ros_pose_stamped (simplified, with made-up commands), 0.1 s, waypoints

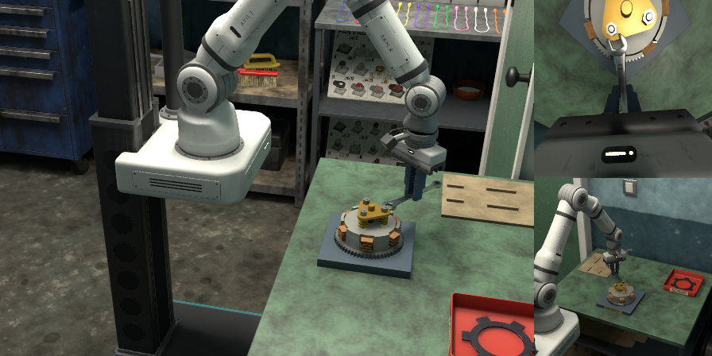R 546 -88 105, 0 0 -100, -77 64 0, 13. Base. Camera 555 -1464 890, -20 85 -49, 97 24 1
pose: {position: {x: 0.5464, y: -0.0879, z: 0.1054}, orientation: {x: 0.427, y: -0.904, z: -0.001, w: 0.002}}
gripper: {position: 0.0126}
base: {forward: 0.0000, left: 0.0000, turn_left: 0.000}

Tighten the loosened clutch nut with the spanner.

pose: {position: {x: 0.5638, y: -0.1142, z: 0.1055}, orientation: {x: 0.272, y: -0.962, z: -0.003, w: 0.002}}
gripper: {position: 0.0003}
base: {forward: -0.0005, left: 0.0000, turn_left: 0.000}
